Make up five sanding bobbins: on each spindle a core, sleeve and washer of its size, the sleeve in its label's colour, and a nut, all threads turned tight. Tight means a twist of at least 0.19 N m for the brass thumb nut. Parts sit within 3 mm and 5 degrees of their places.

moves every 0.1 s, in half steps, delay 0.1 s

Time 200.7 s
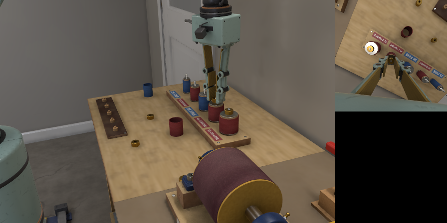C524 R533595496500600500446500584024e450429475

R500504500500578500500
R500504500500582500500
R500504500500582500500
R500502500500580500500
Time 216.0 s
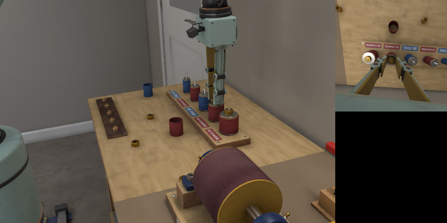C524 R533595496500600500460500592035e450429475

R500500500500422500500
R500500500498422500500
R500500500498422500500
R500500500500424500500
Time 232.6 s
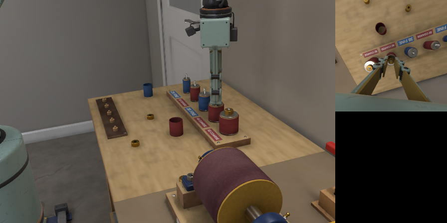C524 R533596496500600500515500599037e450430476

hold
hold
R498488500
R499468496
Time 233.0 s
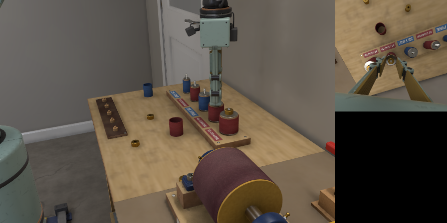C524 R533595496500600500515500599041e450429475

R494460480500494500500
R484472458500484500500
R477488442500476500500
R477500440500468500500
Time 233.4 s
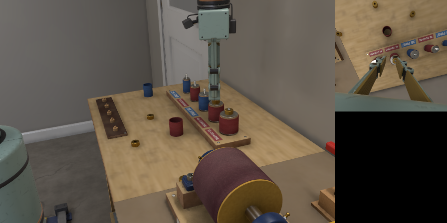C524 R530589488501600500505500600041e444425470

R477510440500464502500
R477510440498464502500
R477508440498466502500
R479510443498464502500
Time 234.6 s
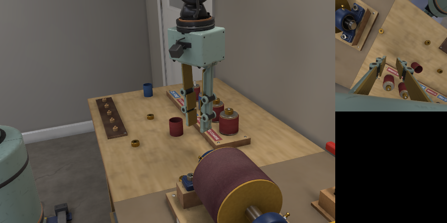C524 R515595449501600501429499570041e439421450

R477510442496466501500
R477510442496464501500
R477510442498464500500
R479512441498464500500
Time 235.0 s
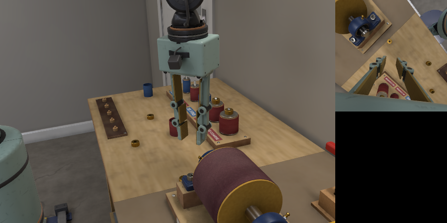C524 R511598436500600501413500549041e438420443

R475510440498470502500
R477510440498480502500
R481510449498488502500
R488506469
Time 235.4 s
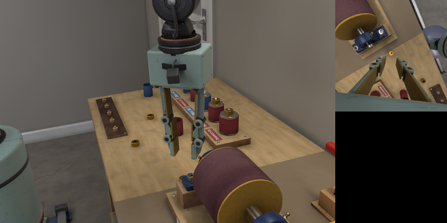C524 R506600423500600502405500532041e437420436

R494504487
hold
R500500500
R500498500498500500500
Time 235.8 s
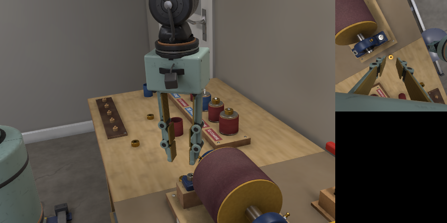C524 R505600422500600501405499532041e437421435

hold
hold
R500516500500490500500
R500534500500482500500
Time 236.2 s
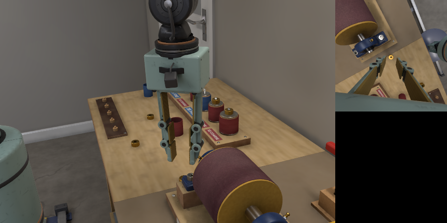C524 R505601421500600500404500529041e438421435

R502548498500488500500
R502552498
R500550500
R500538500
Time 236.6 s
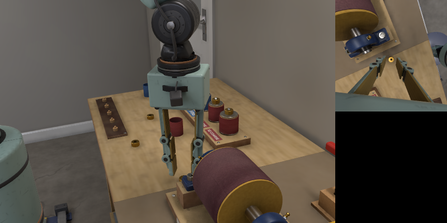C524 R505613421499600500403499524041e447427433

R500522500
R498512500
hold
R500502500
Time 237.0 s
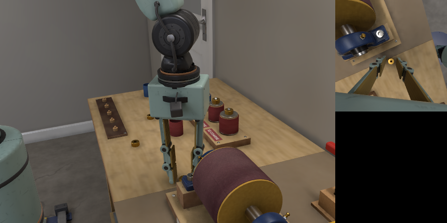C524 R505616421500600500403500524041e449428433

hold
hold
R500500500500500500475
hold
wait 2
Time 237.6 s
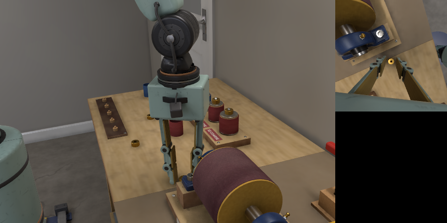C524 R505616421500600500403500524027e449428433

hold
hold
R500490500
R500470500
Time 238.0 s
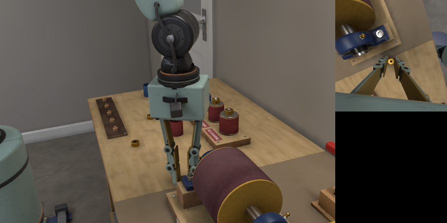C524 R505615421500600500403500524024e448428433

R502452509500498500500
R506440524
R510444545500490502500
R515458568500478502500
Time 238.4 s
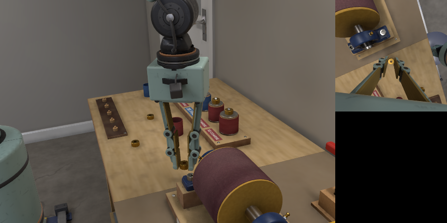C524 R506603426500600500402500521024e440422438

R520476584500472500500
R519482587502468500500
R518486585504466501500
R520488585504466501500
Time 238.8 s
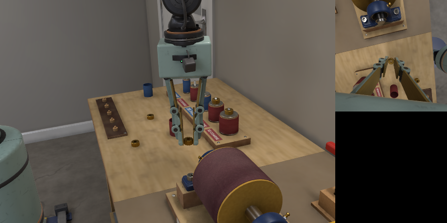C524 R510599445500600498400500497024e439420449

R520488585504466499500
R520486585504466499500
R520486585504466499500
R520488585504466501500
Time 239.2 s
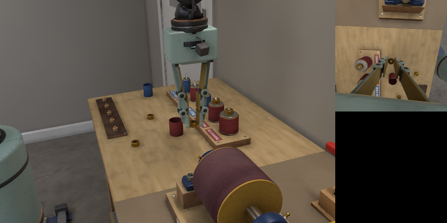C524 R514596463500600498404500472024e439420459

R520488585504466501500
R520488585504466501500
R520486585504466499500
R520488585504466499500
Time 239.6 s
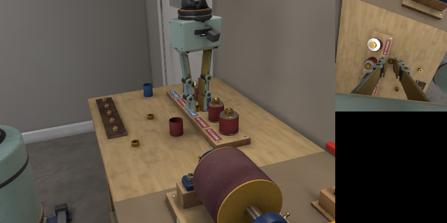C524 R518593482500600498415499448024e439422468

R518488585504466501500
R520488585504466501500
R520490585504466499500
R521492588502468498500
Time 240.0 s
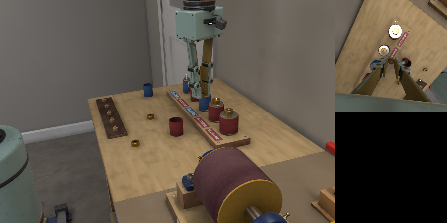C524 R522590501500600499431499428024e441424477

R519496581502474498500
R517502571504484499500
R511504549
R506504530
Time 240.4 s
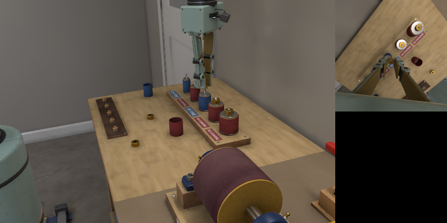C524 R525590516500600499441499419024e443427485

R504502511
R502502502502500500500
hold
R500500500
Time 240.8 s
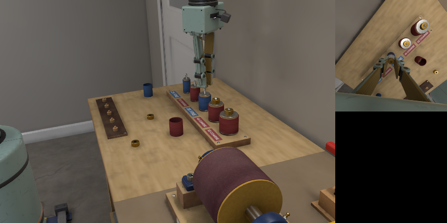C524 R526590518500600500441500419024e443427486

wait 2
R500502500
R500506500
R500510500
R500510500
R500510500
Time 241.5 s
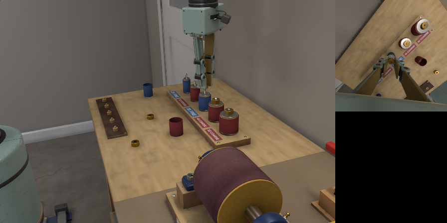C524 R526591518500600500441500419024e444428486

R500510500
R500512500
R500510500
R500510500
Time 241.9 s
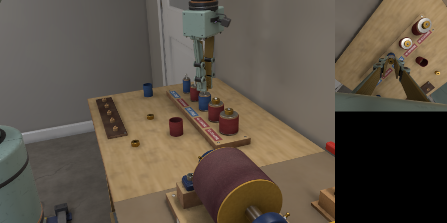C524 R526594518500600500441500419024e445429486

R500510500
R500508500
R500500500
hold
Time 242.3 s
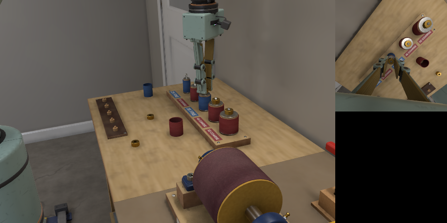C524 R526595517500600500441500419024e446429487

hold
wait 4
R500502500500502500500
R500502500500518500500
R500502500500538500500
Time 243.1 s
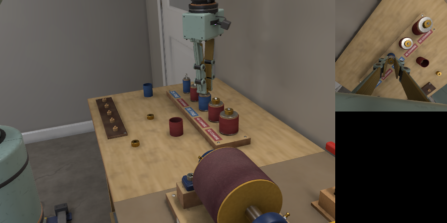C524 R526595517500600500436500423024e446429487

R500502500500558500500
R500502500500572500500
R500504500500580500500
R502504500500582500500
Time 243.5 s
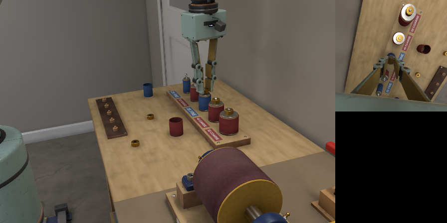C524 R526595517500600500407500464024e446429487

R502502500500582500500
R502502500500582500500
R502502500500582500500
R502502500500582500500
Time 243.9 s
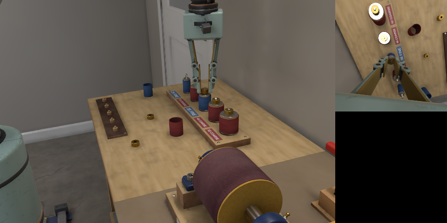C524 R526595517500600500403500526024e446429487

R502502500500582500500
R502502500500584500500
R502502500500584500500
R502502500500582500500
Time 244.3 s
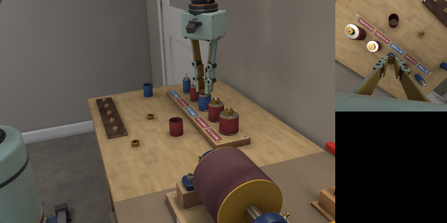C524 R526595517500600500437500578024e446429487

R502502500500582500500
R502502500500582500500
R502502500500582500500
R502502500500582500500
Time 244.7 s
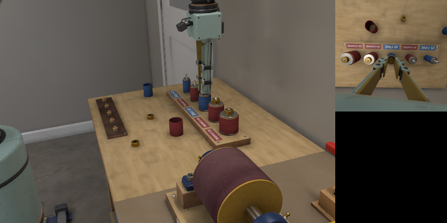C524 R526595518500600500495500600024e446429487

R502502500500582500500
R502502500500584500500
R502502500500582500500
R502502500500580500500
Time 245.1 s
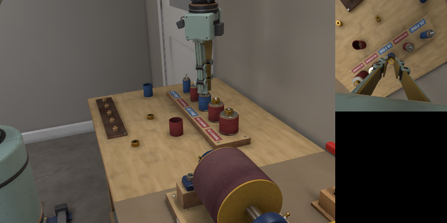C524 R526595518500600500555500584024e446429487

R502502500500578500500
R502502498498578500500
R502502498498578500500
R502502500500578500500
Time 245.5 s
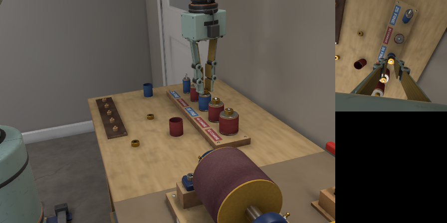C524 R526595518500600499592500538024e446429487

R502500500502578498500
R502500500500580498500
R502500498498580500500
R502500498500578500500
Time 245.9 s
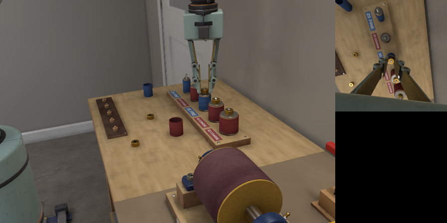C524 R526595518500600499598500479024e446429487

R500500500500576498500
R500500500500578498500
R502500500500574500500
R502500498500560500500
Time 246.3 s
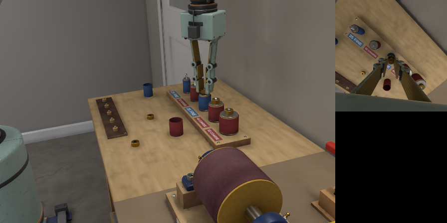C524 R526595518500600500570500428024e446429487

R500500500500542500500
R500500500500520500500
hold
hold
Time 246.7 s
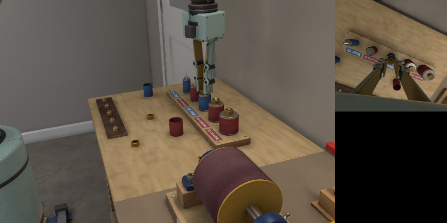C524 R526595518500600500555500416024e446429487

R500500500500500500511
hold
hold
hold
R500500500500494500500
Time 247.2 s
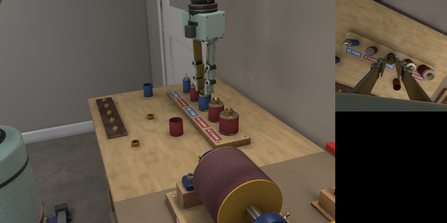C524 R526595518500600500555500416035e446429487

R500500500500476500500
R500500500500456500500
R500500500500438500500
R500500500500426500500
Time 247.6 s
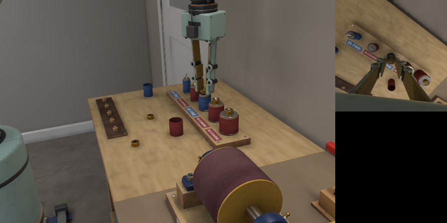C524 R526595518500600500578500437035e446429487

R500500500500422500500
R500500500500422500500
R500500500500422500500
R500500500500422500500
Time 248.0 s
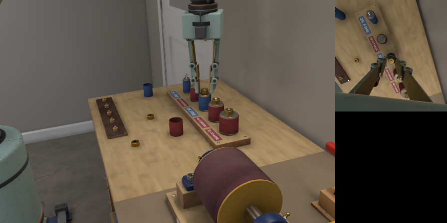C524 R526595518500600500600500492035e446429487

R500500500500424500500
R500500500500424500500
R500500500500422500500
R500500500500422500500
